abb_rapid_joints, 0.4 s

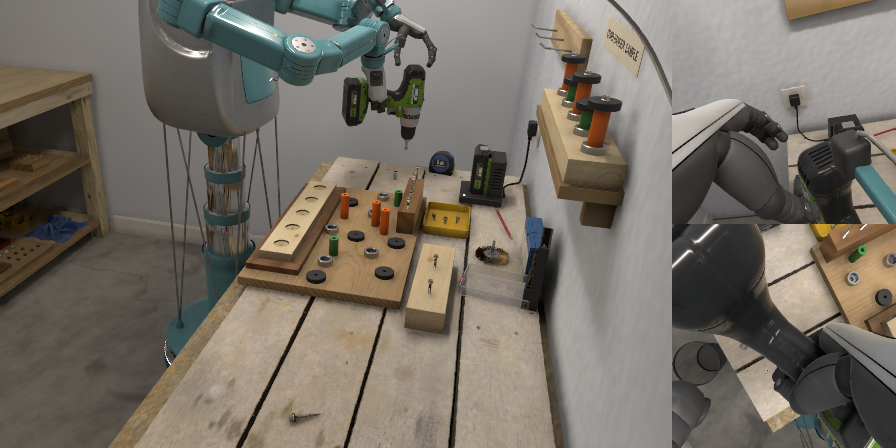R joints 69 -1 -73 76 67 -90 138, 430 123 206, -24 69 -68, 31 -61 -73, 0, tips 24 63 103, 23 62 121, 5 33 81. L joints 66 47 -56 118 44 -81 92, 524 165 327, 18 -44 -88, -92 -38 0, 76, tips 15 -1 124, 21 -92 125, 4 -93 125. Torso joints 446. Base. Camera 815 -1543 648, -25 86 -44, 95 30 3
T_ROB_R: MoveAbsJ [69.4,-1.0,-72.6,76.2,66.7,-90.1,138.3], vmax, fine, tool0;
T_ROB_R: g_MoveTo 0.0;
T_ROB_R: Set_thumb [23.8,63.3,103.0];
T_ROB_R: Set_index [22.5,61.6,120.8];
T_ROB_R: Set_middle [4.9,33.1,81.1];
T_ROB_L: MoveAbsJ [65.6,46.9,-55.7,117.5,44.1,-81.1,91.6], vmax, fine, tool0;
T_ROB_L: g_MoveTo 76.0;
T_ROB_L: Set_thumb [14.8,-1.4,124.3];
T_ROB_L: Set_index [21.2,-92.3,125.3];
T_ROB_L: Set_middle [4.0,-92.5,124.8];
Set_torso [446.0];
Set_base [0.0,0.0,0.0];

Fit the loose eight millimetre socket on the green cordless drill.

T_ROB_R: MoveAbsJ [69.9,-0.7,-73.0,77.7,65.9,-90.5,139.4], vmax, fine, tool0;
T_ROB_R: Set_thumb [26.1,79.9,91.1];
T_ROB_R: Set_index [19.8,36.4,108.5];
T_ROB_R: Set_middle [5.1,28.2,68.7];
T_ROB_L: MoveAbsJ [62.3,40.9,-58.9,115.3,35.3,-80.8,97.3], vmax, fine, tool0;
T_ROB_L: g_MoveTo 75.8;
T_ROB_L: Set_index [21.2,-92.5,125.2];
T_ROB_L: Set_middle [4.0,-92.7,124.8];
